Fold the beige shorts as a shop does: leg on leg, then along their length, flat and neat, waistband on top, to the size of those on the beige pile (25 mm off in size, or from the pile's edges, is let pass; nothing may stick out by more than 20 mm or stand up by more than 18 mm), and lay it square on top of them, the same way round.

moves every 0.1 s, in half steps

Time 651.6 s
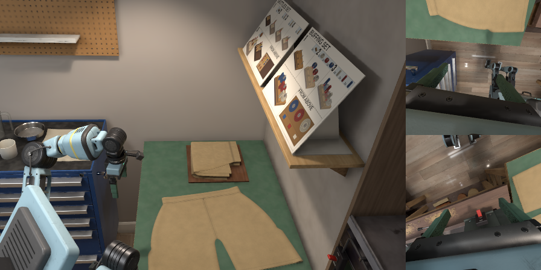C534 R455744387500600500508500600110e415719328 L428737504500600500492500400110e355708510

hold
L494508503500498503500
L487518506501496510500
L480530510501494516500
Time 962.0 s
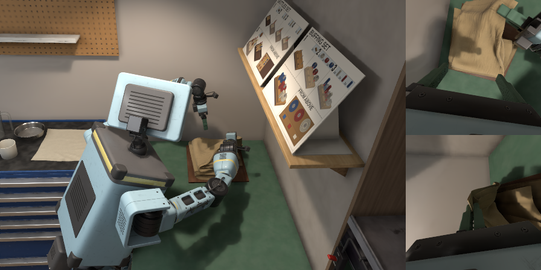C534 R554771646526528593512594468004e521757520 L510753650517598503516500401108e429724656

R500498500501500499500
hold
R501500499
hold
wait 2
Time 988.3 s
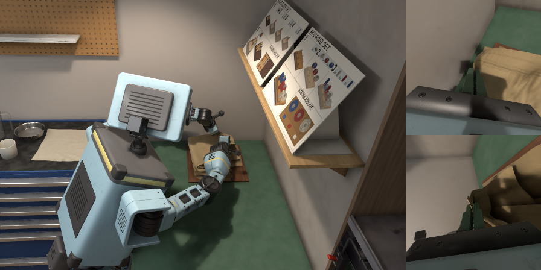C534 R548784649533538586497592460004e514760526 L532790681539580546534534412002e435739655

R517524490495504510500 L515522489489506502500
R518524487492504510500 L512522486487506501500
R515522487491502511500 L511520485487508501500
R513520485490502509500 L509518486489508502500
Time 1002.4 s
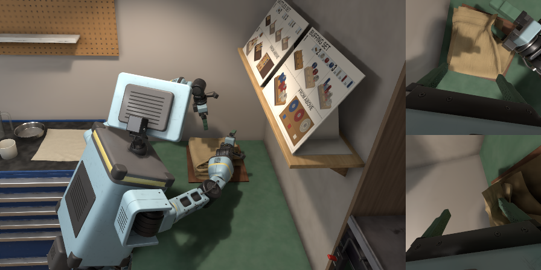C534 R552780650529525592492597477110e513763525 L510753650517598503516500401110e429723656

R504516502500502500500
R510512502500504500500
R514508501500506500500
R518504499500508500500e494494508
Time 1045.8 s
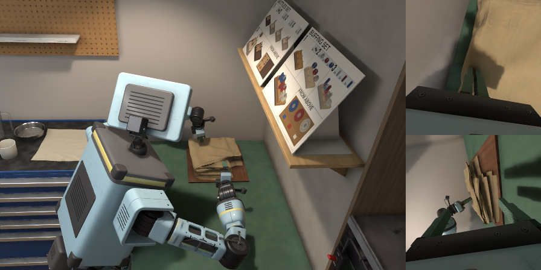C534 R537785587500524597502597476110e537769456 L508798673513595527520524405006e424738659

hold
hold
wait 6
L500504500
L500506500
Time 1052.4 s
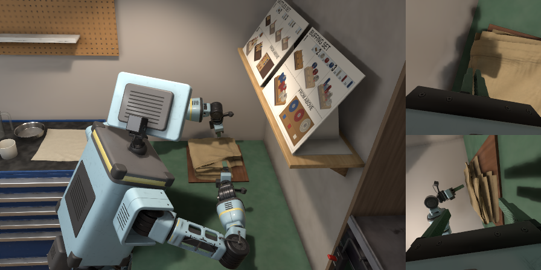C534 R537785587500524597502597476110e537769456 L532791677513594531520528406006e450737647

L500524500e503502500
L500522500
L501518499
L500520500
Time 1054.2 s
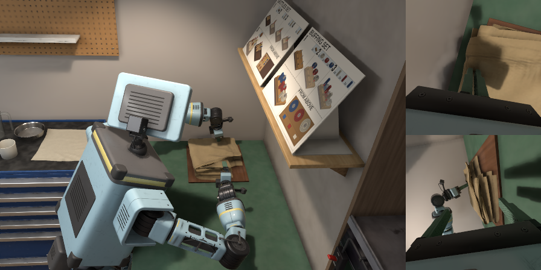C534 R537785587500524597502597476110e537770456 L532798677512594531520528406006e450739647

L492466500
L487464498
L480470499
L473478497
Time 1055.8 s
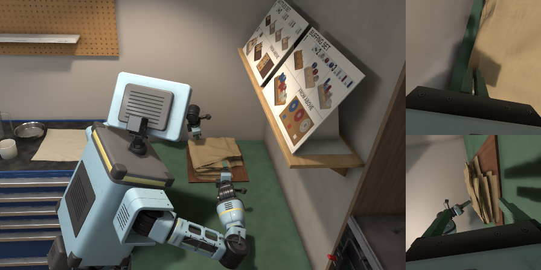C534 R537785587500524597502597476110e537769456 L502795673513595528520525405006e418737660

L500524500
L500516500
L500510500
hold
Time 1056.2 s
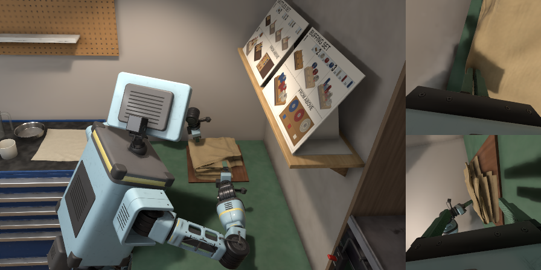C534 R537785587500524597502597476110e537769456 L502799673513595528520526405006e418739660

hold
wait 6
L499492499499500501500
L499476499496502501500e500482500
L500464497494502500500e500480500
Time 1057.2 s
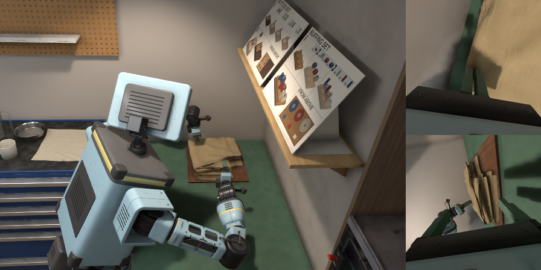C534 R537785587499524597502597476110e537769456 L502795673513596526519524405006e418737660

L502456493496500498500
L502452487494500500500
L504450483493502498514
L507448478493502498500
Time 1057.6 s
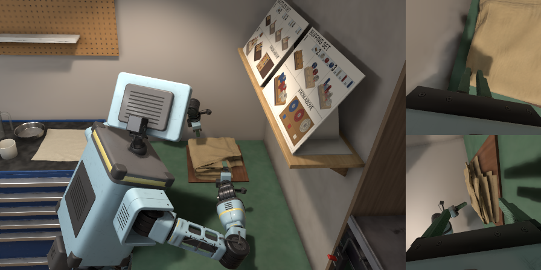C534 R537785587500524597502597476110e537769456 L502785670515596522519519404020e418734660

L507446472492502500526
L507446464492502500500
L509446459492500500536
L508448458492500500500
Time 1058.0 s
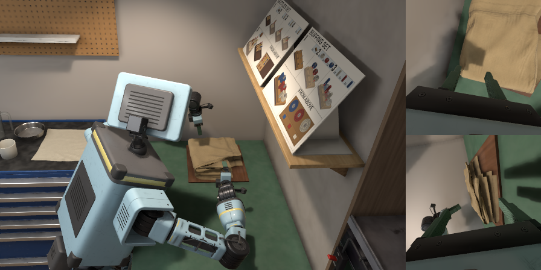C534 R537785587500524597502597476110e537769456 L504773662515598515518513402061e420730659

L508448458492502500536e510474493
L505450458492502500500
L503452459493502498527
L503452462493502498500
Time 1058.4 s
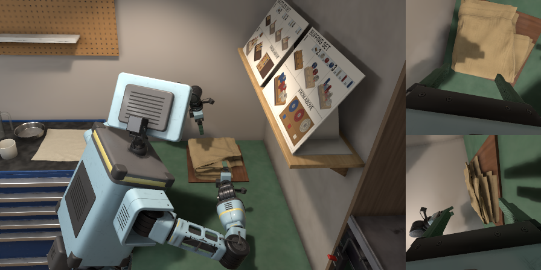C534 R537785587500524597502597476110e537770456 L505762653517598509517507402110e422725658

L503456465492500500500
L503460470493500498500
L503464473494500500500
L500468476494502500500
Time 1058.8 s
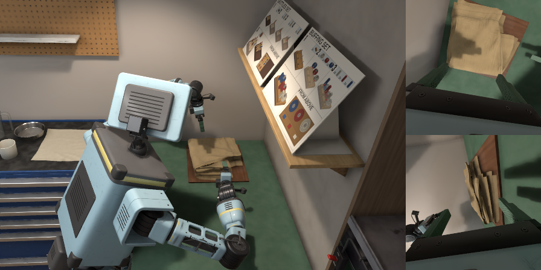C534 R537785587500524597502597476110e537770456 L506753646517598505516502401110e424722657

L501474480
L501486489497500500500
hold
hold
hold
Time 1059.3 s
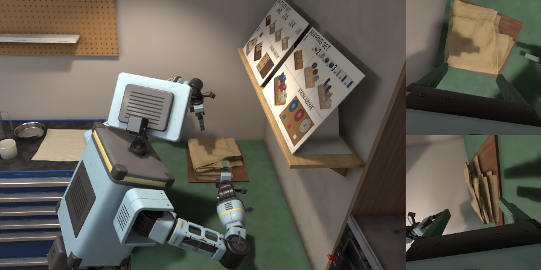C534 R537785587500524597502597476110e537770456 L506751644517598503516500401110e425721656

L500506506500500500470
L497512511500500500460
L496520517500500500460
L496522520501500499460e486506505
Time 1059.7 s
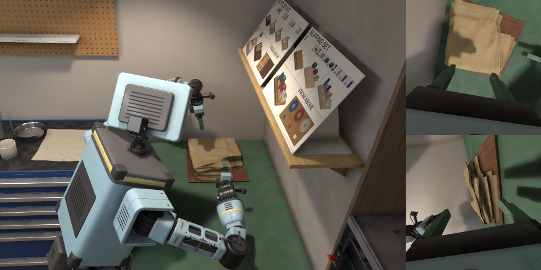C534 R537785587500524597502597476110e537770456 L505753646517598503516500401071e424722657

L495526521503500500460e486506505
L495528524501500501460e488512505
L494536527500500500467e487518506
L493540528e484514506
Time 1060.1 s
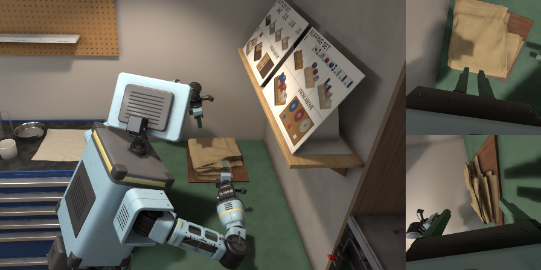C534 R537785587500524597502597476110e537770456 L504760652517598504516501401014e421725658

L492540529503500500500e484516506
L492542529e484520506
L492546526503500500500e484522506
L493548528e486518505
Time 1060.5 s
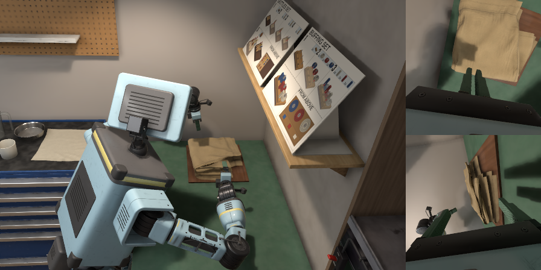C534 R537785587500524597502597476110e537770456 L503769658517598505516503401009e418729660

L490550528503500500500
L490550528504498502500
L490548525
L490548525503500500500
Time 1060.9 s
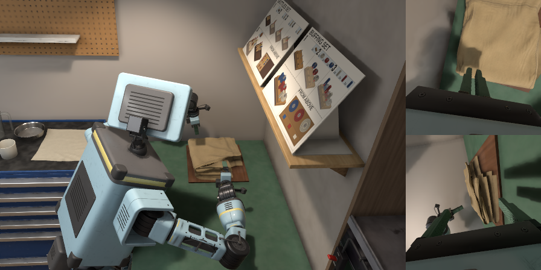C534 R537785587500524597502597476110e537770456 L500780664517598508517505402009e415733660

L492548518503500500500
L495546513503500500500
L497542506
L497538503
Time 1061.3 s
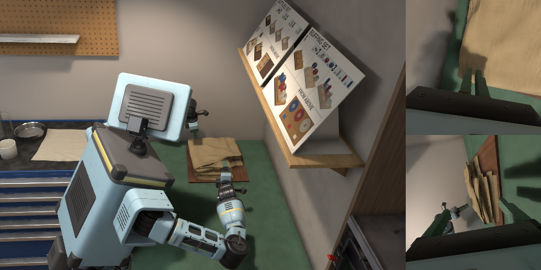C534 R537785587500524597502597476110e537770456 L499790667516598510517507402009e414737661

L499534501
L500532500
L500524500e500502500
L501520499e497498500
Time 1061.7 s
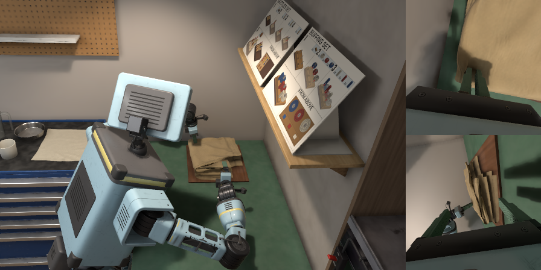C534 R537785587500524597502597476110e537770456 L499797667516598510517507402009e413739661

L501516499
L500516500
hold
hold
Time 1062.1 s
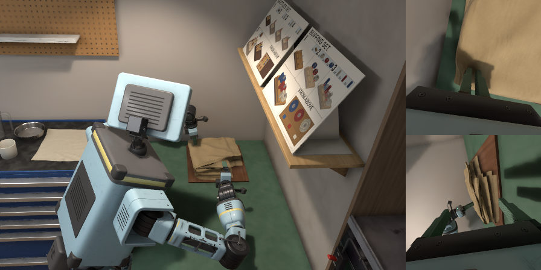C534 R537785587500524597502597476110e537770456 L499799667517598510517507402009e414739661

hold
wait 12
L500496500
L500482500
L501470501
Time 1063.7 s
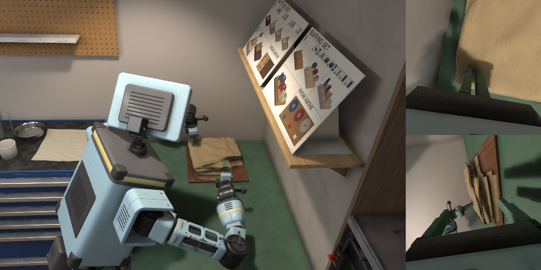C534 R537785587500524597502597476110e537770456 L499797667516598510517507402009e414738661

L504462502
L508462500
L513468499
L521472497
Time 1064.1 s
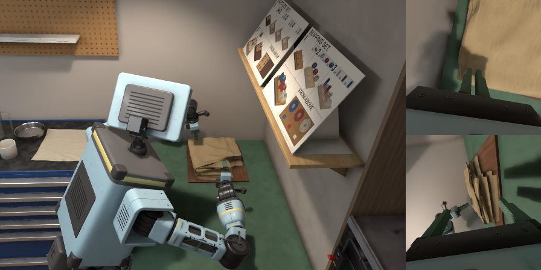C534 R537785587500524597502597476110e537770456 L501789667516598509517507402009e415736661

L530474494
L534480493
L531486496
L517494498
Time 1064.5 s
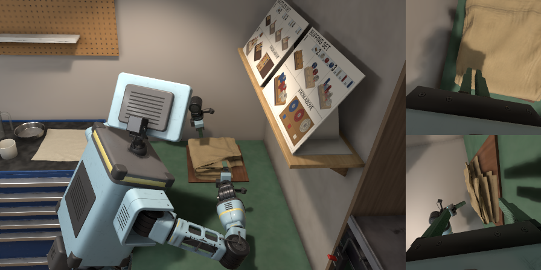C534 R537785587500524597502597476110e537770456 L507785666516598509517507402009e422735659

hold
L500500500
hold
L501498499
R499496499497500500500 L499488493
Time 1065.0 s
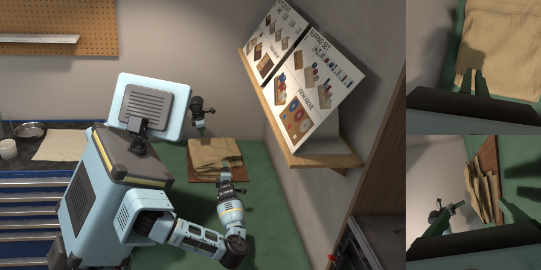C534 R537785587500524597502597476110e537770456 L508784666516598509517507402009e423734659

R497490497 L496476487500500500521
R496484496497500500500 L492466483
R497484494494500500500 L492460480497500500540e494478500
R497482494494500500500 L491454476497500500531
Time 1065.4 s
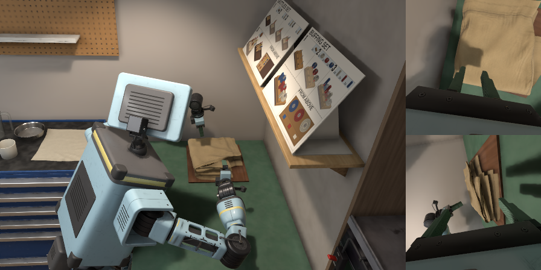C534 R536783586500526597502597474110e538767456 L507779663517598509517506402036e422731659

R496480496494500500500 L491450476497500500540
R495480494494500500500 L490448471497500500532
R495476494494500500500 L492444470497500500538
R495476494494500500500 L492444470497500500500
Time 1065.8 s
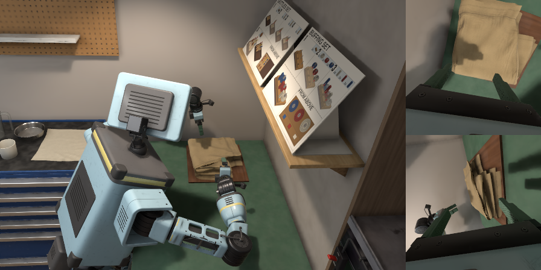C534 R535778585500531595502595469110e539763455 L505766656517598507517504401101e421727659

R497476494494500500500 L492444470497500500500
R495478494494498500500 L492448470
R495480494496498498500 L493450469497500500500e500474494
R497482494496500498500 L493454471497502500500
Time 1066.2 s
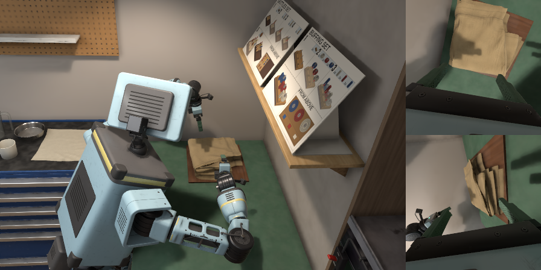C534 R534773584499534594503594466110e540759455 L503754649517598505516502401110e422723658

R497482494494500500500 L494458476497502500500
R497484497 L495466480497500500500
R499488499497500500500e504480499 L495474483
R499494499 L498484489
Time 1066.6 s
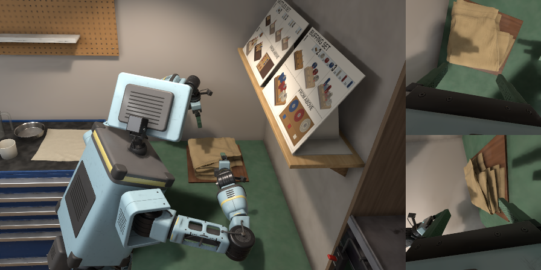C534 R533770583499537593503593463110e541755455 L502746645518598503516500401110e422719657

hold
hold
hold
R503506506503500500460
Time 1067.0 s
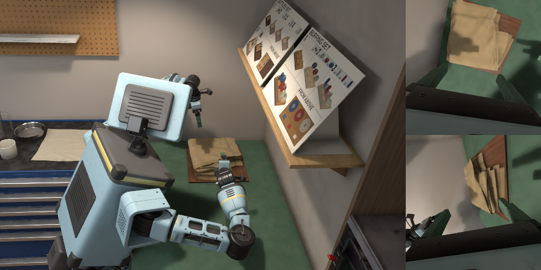C534 R533769583499537593503593463110e541754455 L502746644518598503516500401110e423719657

R507512510504500502460
R509516516506500500460
R510518517507500499460
R512524522508500500460
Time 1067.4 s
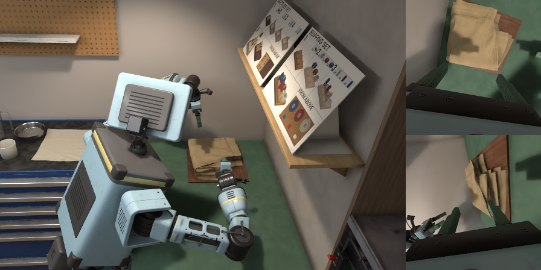C534 R536773586499533594503594467056e541758457 L502746644517598503516500401110e423719657

R513524523510498502460
R516526526510498502467
R516526529511500501500
R515528532513500502500
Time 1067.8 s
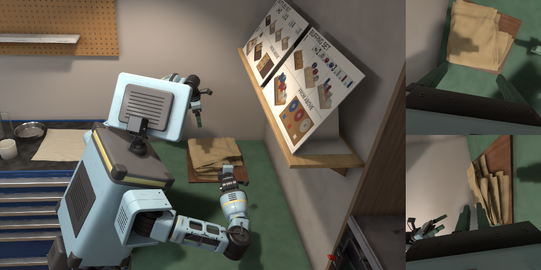C534 R539779592498525597502597475015e540763461 L502746644517598503516500401110e423719657

R517526533513500502500
R518524535511500501500
R517522536511500501500
R517520536511500501500
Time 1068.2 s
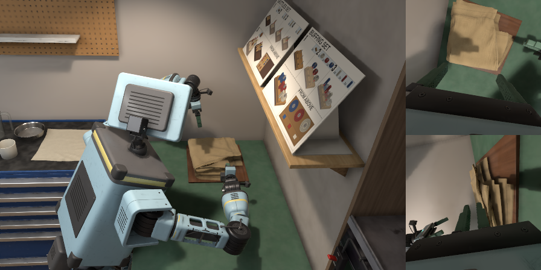C534 R542784600497516599501599484015e540765468 L502746644517598503516500401110e423719657

R514518536511500501500
R512514535511498501500
R512514535510498502500
R513512532508500500500e493502536
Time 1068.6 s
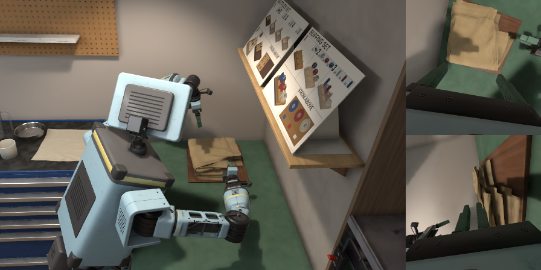C534 R545787608496508600501600492015e540760478 L502746644517598503516500401110e423719657

R509512527508500500500
R508510520507500502500
R506506516504500502500
R504502510
